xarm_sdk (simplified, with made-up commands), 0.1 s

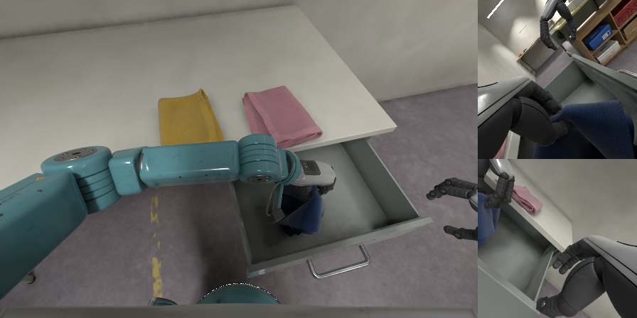R 323 -417 834, 30 7 -95, 93 22 31, 54, tips 15 12 124, 21 81 126, 4 81 125. L 386 -173 793, 5 -20 -98, -23 95 -20, 5, tips 17 -38 123, 21 -58 124, 4 -58 124. Base. Head 0 57. Camera 169 0 1273, 54 0 -84, 0 -100 0
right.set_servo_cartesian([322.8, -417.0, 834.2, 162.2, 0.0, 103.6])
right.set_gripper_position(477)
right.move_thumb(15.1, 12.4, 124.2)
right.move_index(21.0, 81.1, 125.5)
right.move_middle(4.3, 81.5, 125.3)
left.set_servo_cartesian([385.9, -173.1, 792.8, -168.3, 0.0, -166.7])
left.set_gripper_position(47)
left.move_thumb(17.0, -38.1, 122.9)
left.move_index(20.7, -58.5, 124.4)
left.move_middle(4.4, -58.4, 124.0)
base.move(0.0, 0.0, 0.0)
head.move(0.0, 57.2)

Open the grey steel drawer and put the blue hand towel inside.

right.set_servo_cartesian([323.1, -417.0, 834.3, 162.2, 0.0, 103.6])
right.set_gripper_position(481)
right.move_thumb(15.3, 12.8, 124.2)
right.move_index(20.9, 80.9, 125.6)
right.move_middle(4.4, 81.6, 125.3)
left.set_servo_cartesian([386.9, -177.2, 789.8, -167.8, -0.2, -166.7])
left.set_gripper_position(0)
left.move_thumb(18.9, -65.3, 109.8)
left.move_index(20.0, -40.4, 116.3)
left.move_middle(4.8, -49.3, 119.9)
base.move(0.0, 0.1, 0.0)
